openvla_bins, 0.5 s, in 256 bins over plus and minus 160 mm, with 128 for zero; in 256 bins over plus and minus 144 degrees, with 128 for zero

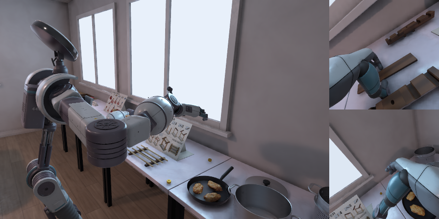R 148 36 1199, 8 34 94, 99 5 -10, 119, tips 22 -21 148, 30 137 149, 6 137 151. L -237 237 2108, -4 97 26, -67 17 -72, 25, tips 24 -27 133, 25 -89 135, 8 -54 93. Base. Camera 1577, 3 -97 -26

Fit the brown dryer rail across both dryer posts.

128 128 128 128 128 128 254 128 128 128 128 128 128 128 128 128 128 128 128 128 128 128 17 128 121 128 129 135 128 128 128 128 128 128 128
